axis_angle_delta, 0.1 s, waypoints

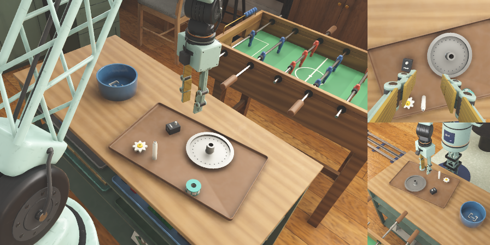R 675 153 222, -1 -2 -100, -20 -98 2, 58. Camera -12 -365 932, 57 45 -69, 68 -73 8

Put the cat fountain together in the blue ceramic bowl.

position: 0.3 5.7 -5.0; rotation: 0.40 -0.07 0.91 2.2
